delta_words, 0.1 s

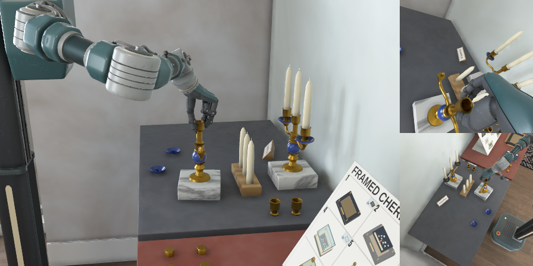R -3 447 1303, -1 100 -2, 74 2 67, 24, tips 14 26 125, 23 65 125, 6 65 125, -10 43 56, -22 42 51. Base. Camera 671, 0 34 94, 100 1 0

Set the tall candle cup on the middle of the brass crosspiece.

R right 2 up 1 away 2 cw 24 tipright 1 close 15t502516496i499495499m500494498r500500500l501499501 B500500500
